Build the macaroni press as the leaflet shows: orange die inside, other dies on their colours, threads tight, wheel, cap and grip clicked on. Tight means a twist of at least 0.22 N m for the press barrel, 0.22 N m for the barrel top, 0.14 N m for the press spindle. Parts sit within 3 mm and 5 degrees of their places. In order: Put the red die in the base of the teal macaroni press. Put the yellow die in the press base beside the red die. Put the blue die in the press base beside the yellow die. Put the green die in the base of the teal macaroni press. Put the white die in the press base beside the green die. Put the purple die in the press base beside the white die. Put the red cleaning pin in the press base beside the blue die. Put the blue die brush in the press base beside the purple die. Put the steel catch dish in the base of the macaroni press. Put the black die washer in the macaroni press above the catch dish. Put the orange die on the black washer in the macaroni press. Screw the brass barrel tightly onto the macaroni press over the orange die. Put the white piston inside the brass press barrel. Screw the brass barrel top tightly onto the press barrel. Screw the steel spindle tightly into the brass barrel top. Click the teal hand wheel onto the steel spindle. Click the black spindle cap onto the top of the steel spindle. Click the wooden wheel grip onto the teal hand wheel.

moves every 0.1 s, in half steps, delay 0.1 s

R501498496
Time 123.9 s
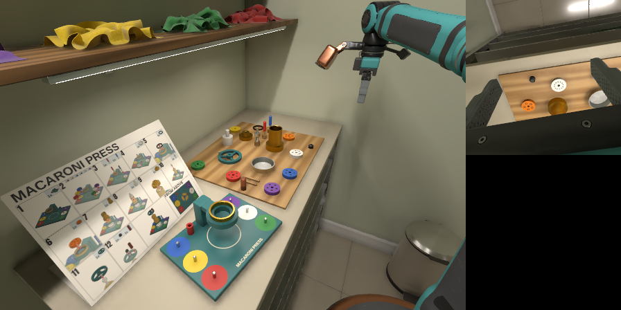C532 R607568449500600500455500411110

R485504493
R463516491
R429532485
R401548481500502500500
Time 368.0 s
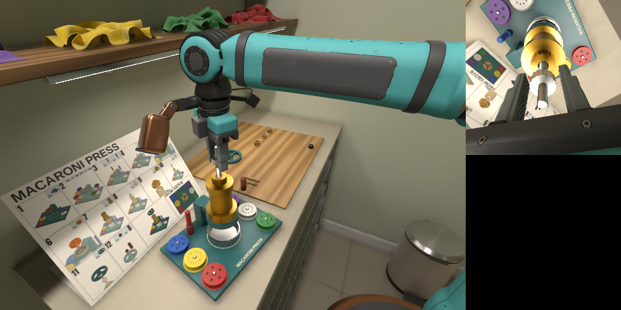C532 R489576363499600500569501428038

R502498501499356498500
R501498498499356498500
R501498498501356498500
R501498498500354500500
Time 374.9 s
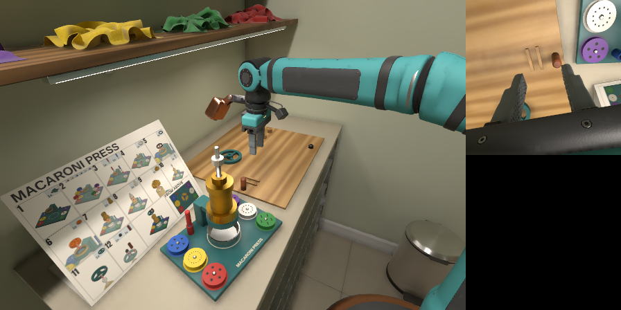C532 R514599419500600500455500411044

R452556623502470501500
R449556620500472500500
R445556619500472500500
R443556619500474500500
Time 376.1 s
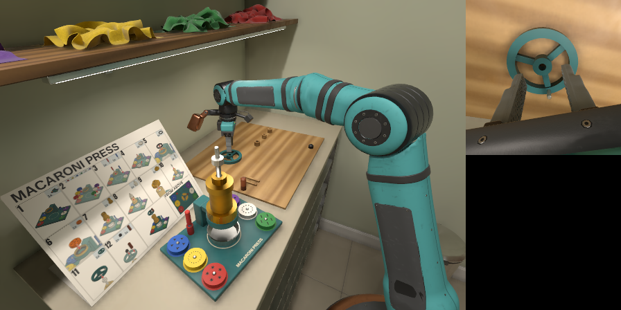C532 R491626467500600500491500400044

hold
R501498498
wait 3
R499496496
hold
hold
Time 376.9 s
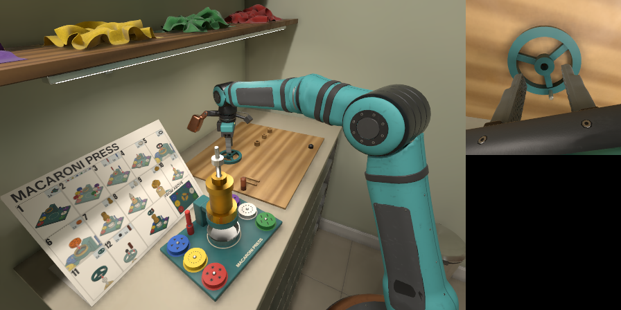C532 R491626467500600500491500400044

hold
hold
R501516498
R501534498
R501546498
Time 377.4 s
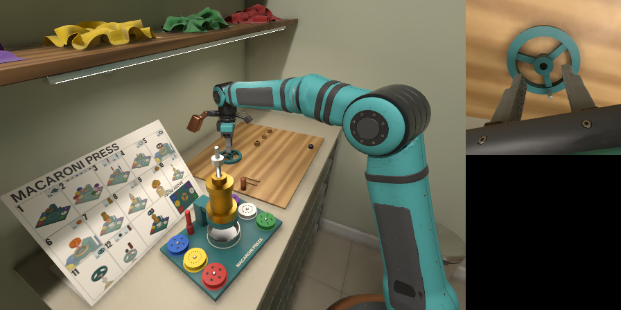C532 R491627467500600500491500400044

R501542498
R501528496
R501514496
R501504498
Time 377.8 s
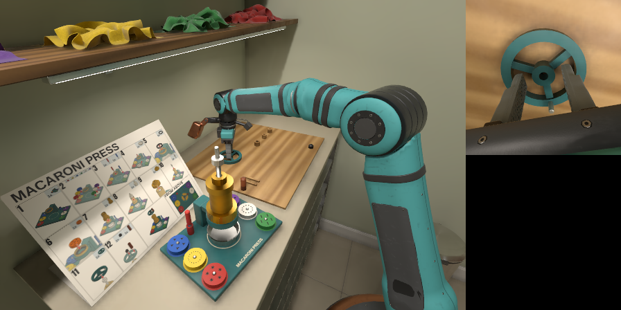C532 R491634467500600500491500400044

hold
R501498498500500500460
R501496498500500500460
R501496498500500500468
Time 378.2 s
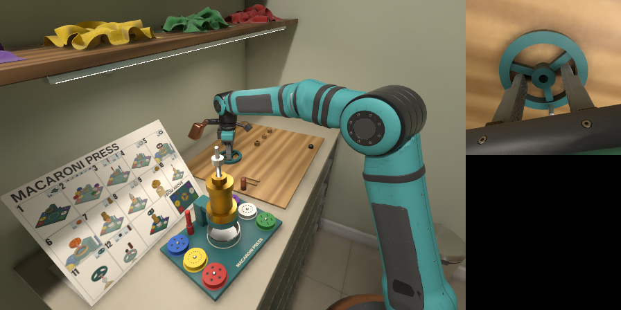C532 R491635467500600500491500400028

hold
R501494498
R501484498
R501472496
R501462496
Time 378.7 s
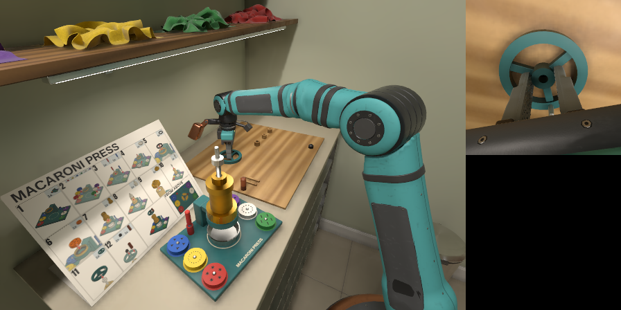C532 R491634467500600500491500400027

R501462496
R501472498
hold
hold
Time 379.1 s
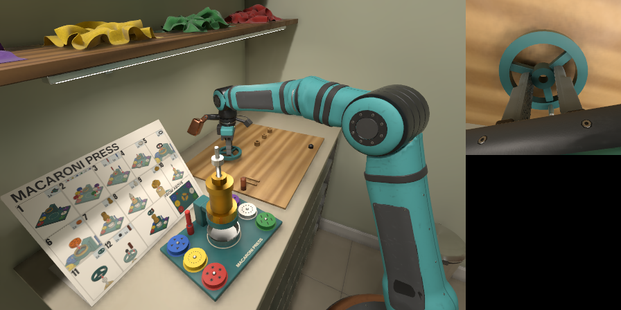C532 R491629467500600500491500400027

R501494498
hold
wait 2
R510474482500504500500
R520454462500510500500
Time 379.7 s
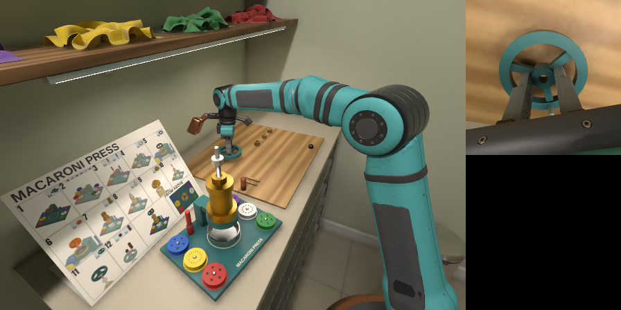C532 R491629467500600500491500400027

R537432432500520500500
R549424408500528500500
R558424390500534500500
R559424382500536500500
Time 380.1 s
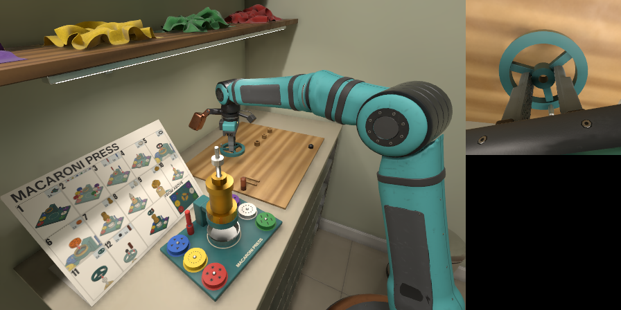C532 R497619456500600500480500402027

R560428378500540500500
R559430376500540500500
R555432374500542500500
R553430374500544500500
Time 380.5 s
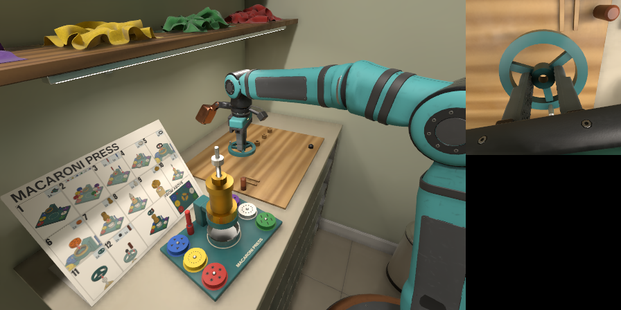C532 R506608437500600500459500409027

R551430373500548500500
R547428374500550500500
R542428375498550499500
R537430379498550499500
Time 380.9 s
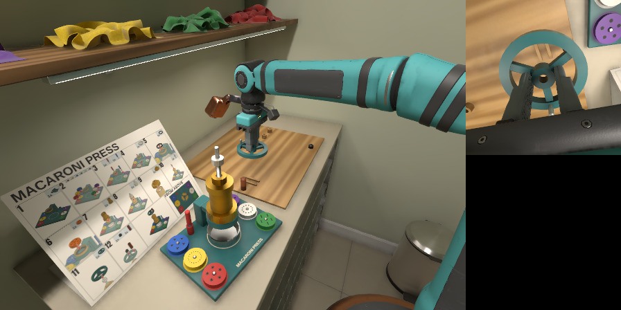C532 R514597417500600501436501423027

R530430386498550499500
R525432390500550500500
R517432396500550500500
R511432401500550500500
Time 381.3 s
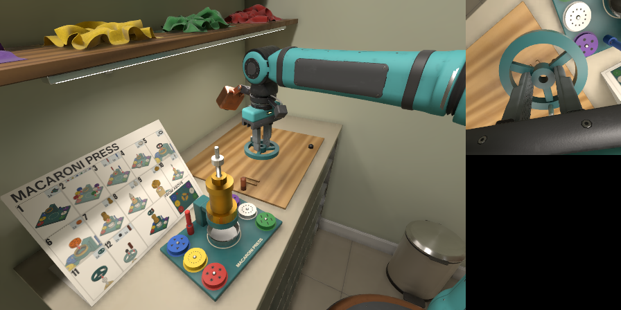C532 R519586399500600500417500444027

R503434409500552500500
R496434415500552500500
R490436422498552499500
R485436426498550501500
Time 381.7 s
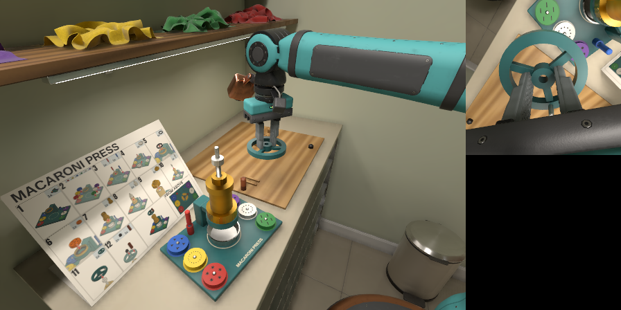C532 R519577385500600501405501467027

R479438433498550501500
R473440437500550500500
R465442443500550500500
R457446449500550500500
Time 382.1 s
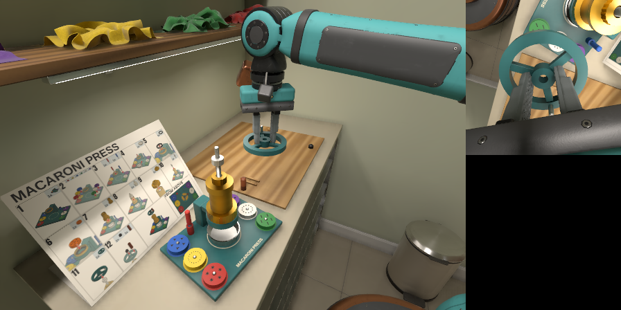C532 R515566373500600500400500499027

R451448456500552500500
R445450462498552499500
R438456469498552499500
R433462473498550501500
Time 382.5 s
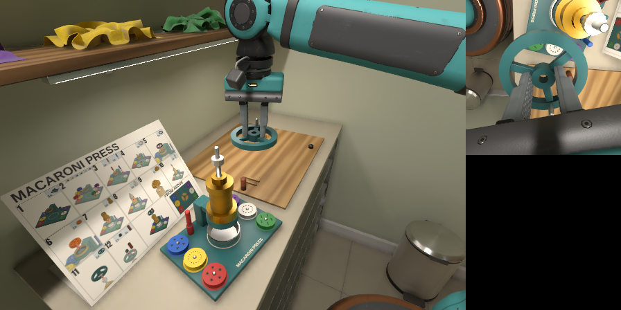C532 R507558366500600501404500528027

R431470481499548502500
R431482485500544500500
R436498491500538500500
R444514493500532500500
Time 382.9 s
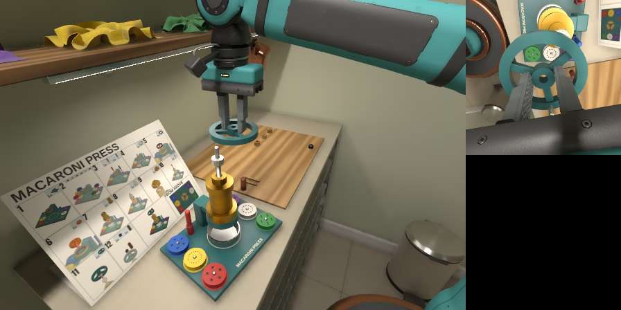C532 R496554363500600500415500553027

R459528496499522502500
R476536497499514502500
R490528499
hold
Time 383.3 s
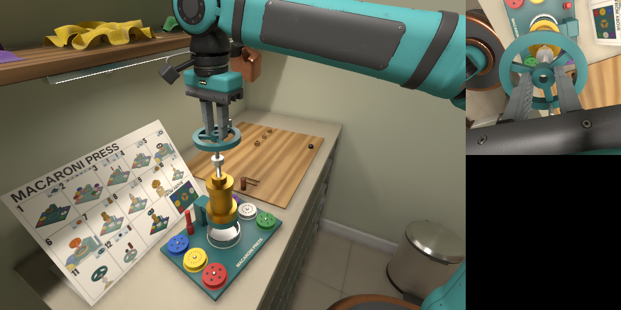C532 R489559363500600500422500563027

hold
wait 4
R504498501
hold
hold
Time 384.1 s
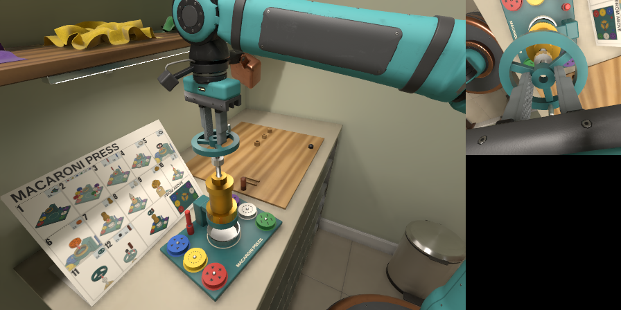C532 R489560363500600500423500564027

hold
hold
R502510499
R503522497
R503532497
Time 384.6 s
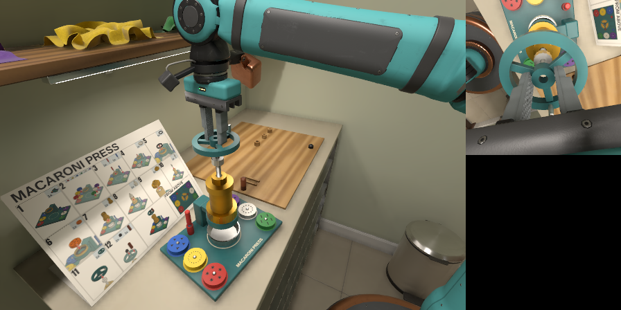C532 R489561363500600500423500564027

R503536497
R502534499
R502528499
R502518499
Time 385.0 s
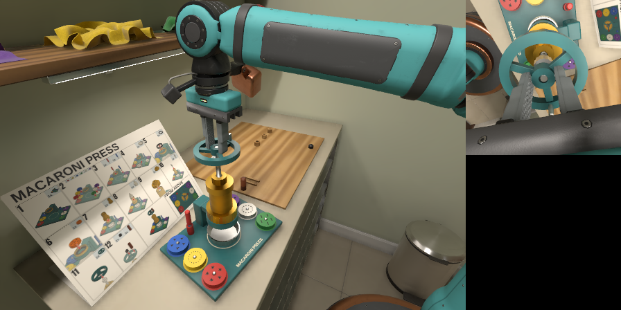C532 R489567363500600500423500564027

hold
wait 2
R502508499
R502514499
R501520498
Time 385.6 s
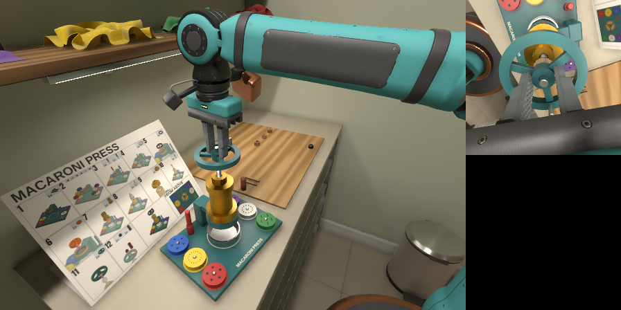C532 R489569363500600500423500564027

R501524498
R500526500
R502522499
R502514499
